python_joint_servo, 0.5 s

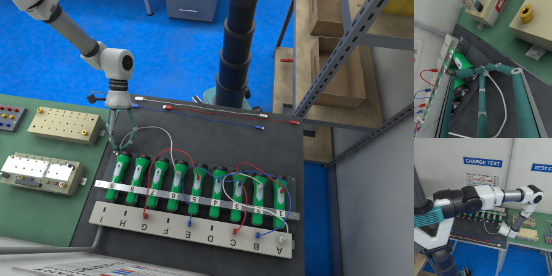R joints 5 87 -94 103 -48 -58 -16, 255 -590 827, 64 -39 -66, -56 35 -75, 7, tips 0 -4 198, 12 4 199, -12 4 200. Torso joints 519. Base. Camera 668 -429 1594, -39 16 -91, 40 92 0
arm.servo_j([0.080, 1.522, -1.641, 1.800, -0.844, -1.014, -0.285])
arm.gripper.move(0.007)
arm.move_thumb(0.000, -0.004, 0.198)
arm.move_index(0.012, 0.004, 0.199)
arm.move_middle(-0.012, 0.004, 0.200)
torso.move(0.519)
base.move(0.000, 0.000, 0.000)

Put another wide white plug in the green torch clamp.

arm.servo_j([0.081, 1.501, -1.639, 1.768, -0.851, -1.018, -0.275])
arm.gripper.move(0.012)
arm.move_thumb(0.000, -0.007, 0.199)
arm.move_index(0.015, 0.006, 0.199)
arm.move_middle(-0.015, 0.006, 0.200)
